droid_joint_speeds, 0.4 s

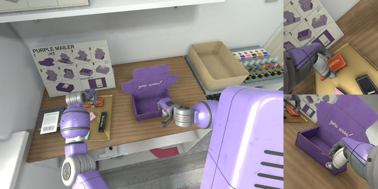R joints 108 35 -81 121 35 -87 77, 530 -34 867, 14 1 -99, 98 11 14, 25, tips 15 27 125, 21 66 126, 4 67 125, -13 67 121. L joints 92 37 -34 58 53 -67 -6, 704 336 820, 0 0 -100, -99 17 0, 50, tips 16 -13 125, 21 -79 125, 4 -79 125, -12 -78 121. Torso joints 320. Base. Camera 198 154 1548, 56 -13 -82, -22 -98 0

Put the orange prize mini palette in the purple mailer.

[0.13, 0.05, 0.16, 0.06, 0.22, -0.11, -0.09, 0.74, 0.000, 0.000, 0.000, 0.000, 0.000, 0.000, 0.000, 0.000, 0.000, 0.000, 0.000, 0.000, 0.00, 0.00, 0.00, -0.01, 0.00, 0.00, 0.00, 0.63, 0.000, 0.000, 0.000, 0.000, 0.000, 0.000, 0.000, 0.000, 0.000, 0.000, 0.000, 0.000, 0.000, 0.000, 0.000, 0.000]
